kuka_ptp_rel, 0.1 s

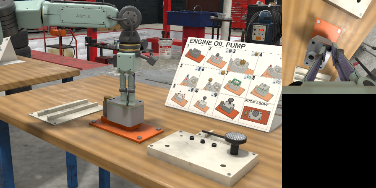R joints -71 111 91 93 -111 -88 -160, 716 201 117, 0 -1 -100, -67 -74 0, 17. Torso joints 617. Base. Camera 334 -716 420, 40 87 -28, 91 -41 1

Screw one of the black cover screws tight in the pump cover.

PTP_REL {A1 0.05, A2 -1.08, A3 -1.02, A4 0.03, A5 1.04, A6 -1.13, A7 8.55}
GRIP(0.0)
